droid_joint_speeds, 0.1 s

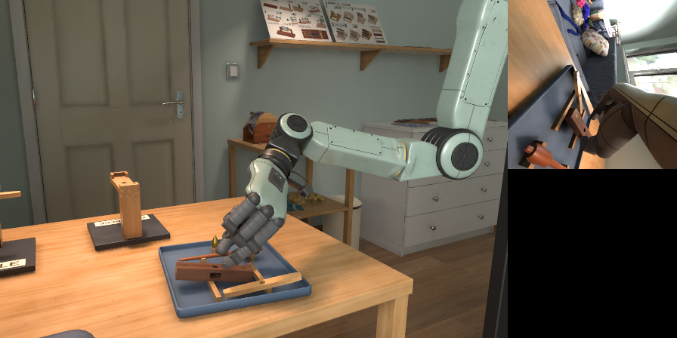R joints -3 4 99 47 -68 -113, 617 172 856, 69 13 -71, -13 99 6, 24, tips 20 26 148, 20 86 150, 8 52 90, -14 48 80. Torso joints 671. Base. Camera 641 797 1124, -10 -97 -20, -99 10 0

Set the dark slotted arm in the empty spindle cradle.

[0.01, -0.02, -0.18, 0.07, 0.13, -0.17, 0.80, 0.000, 0.000, 0.000, 0.000, -0.014, 0.001, 0.000, 0.000, 0.000, 0.000, 0.000, 0.000, 0.000, 0.000, 0.000, 0.00]
